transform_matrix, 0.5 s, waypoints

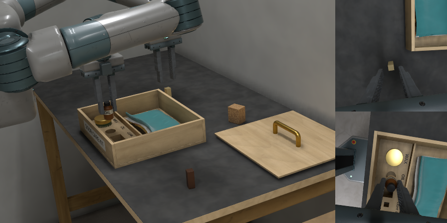R 368 60 106, -1 0 -100, 100 2 -1, 30. L 658 246 94, 0 0 -100, -99 -11 0, 42. Base. Camera -94 -1497 741, 36 85 -38, 90 -42 -9
right matrix: -0.018 1.000 -0.005 0.368 1.000 0.018 0.001 0.060 0.001 -0.005 -1.000 0.106; gripper: 0.030
left matrix: 0.106 -0.994 -0.003 0.658 -0.994 -0.106 -0.004 0.246 0.003 0.003 -1.000 0.094; gripper: 0.042
base: 0.000 0.000 0.000

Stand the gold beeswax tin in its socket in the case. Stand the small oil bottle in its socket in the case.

right matrix: -0.018 1.000 -0.004 0.368 1.000 0.018 0.005 0.061 0.005 -0.004 -1.000 0.071; gripper: 0.025
left matrix: 0.105 -0.994 -0.001 0.659 -0.994 -0.105 -0.003 0.245 0.003 0.001 -1.000 0.089
